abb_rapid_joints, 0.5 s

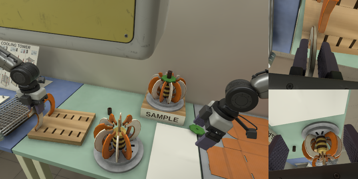R joints 60 76 -130 128 34 -29 -14, 181 -313 196, 0 34 -94, -100 0 0, 94. L joints 34 69 -105 116 27 -47 84, 187 361 116, 0 0 -100, 13 -99 0, 20. Torso joints 672. Base. Camera -245 -170 577, 84 19 -52, 25 -97 6
T_ROB_R: MoveAbsJ [59.8,75.8,-130.1,127.6,33.7,-29.1,-14.1], vmax, fine, tool0;
T_ROB_R: g_MoveTo 93.7;
T_ROB_L: MoveAbsJ [33.6,69.0,-105.1,115.8,27.0,-47.4,84.4], vmax, fine, tool0;
T_ROB_L: g_MoveTo 20.2;
Set_torso [671.6];
Set_base [0.0,0.0,0.0];

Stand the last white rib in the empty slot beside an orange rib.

T_ROB_L: MoveAbsJ [33.4,68.6,-104.9,115.0,27.0,-47.1,84.4], vmax, fine, tool0;
T_ROB_L: g_MoveTo 0.2;
